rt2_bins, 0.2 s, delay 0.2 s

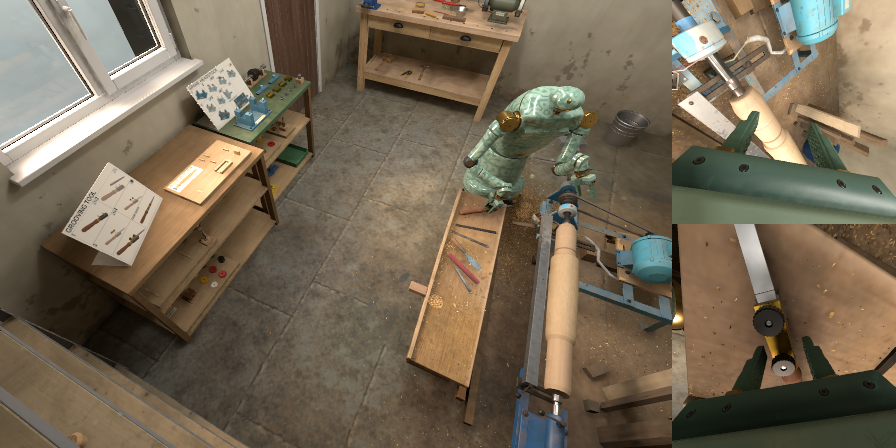R 405 -197 306, 2 -18 -98, 99 14 -1, 50. L 629 158 685, 57 35 -75, 73 22 65, 67. Base. Camera 1824 -1341 2059, -60 2 -80, 4 100 0

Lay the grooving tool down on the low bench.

0 127 128 132 128 128 128 139 128 128 128 128 128 128 100 128 128 128
